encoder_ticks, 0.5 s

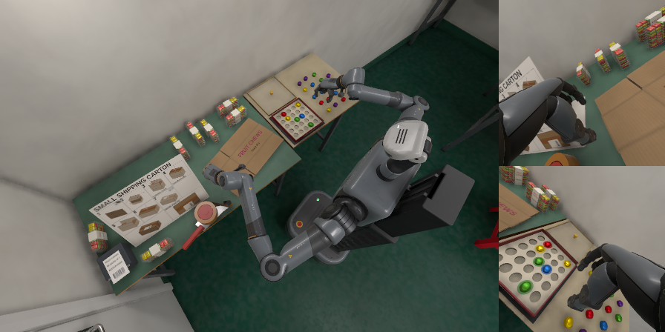R joints -8 73 16 139 60 -80 42, 470 -338 961, 0 1 -100, 100 -2 0, 35, tips 17 9 124, 26 77 125, 6 44 74, -13 40 66. L joints 22 79 -22 115 51 -61 48, 610 358 930, 12 0 -99, -99 -8 -12, 36, tips 17 -9 124, 26 -78 125, 6 -44 74, -13 -40 66. Torso joints 565. Base. Camera 208 538 1968, 27 -29 -92, -76 -65 -2
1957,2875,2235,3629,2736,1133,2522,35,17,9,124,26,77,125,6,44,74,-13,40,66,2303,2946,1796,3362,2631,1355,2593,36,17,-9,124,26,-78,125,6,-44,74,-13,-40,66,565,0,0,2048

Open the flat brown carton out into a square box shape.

2315,2882,1809,3568,2623,1139,2708,39,17,8,123,27,84,125,6,44,75,-13,41,67,2305,2879,1724,3280,2579,1349,2612,39,17,-8,123,27,-84,125,6,-44,75,-13,-40,67,565,0,0,2048
